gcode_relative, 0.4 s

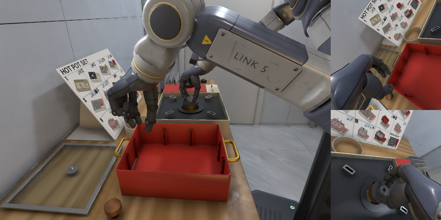R 403 70 112, 0 0 -100, 94 -35 0, 22, tips 16 27 125, 24 64 125, 6 65 125, -10 42 56, -22 42 51. L 383 431 192, 0 0 -100, -97 26 0, 24, tips 15 -27 124, 24 -66 125, 7 -66 125, -10 -40 66, -21 -39 60. Base. Camera 161 735 399, 42 -80 -43, -89 -45 -5

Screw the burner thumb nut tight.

T1 G91 G1 X0.7 Y0.1 Z-0.6 A-0.2 B0.2 C0.0 S31.0
T1 M100 (thumb) 0.3 -4.3 0.3
T1 M100 (index) 0.5 2.7 -0.1
T1 M100 (middle) 0.0 3.8 0.0
T2 G91 G1 X0.0 Y0.0 Z0.0 A0.0 B0.0 C0.0 S24.3
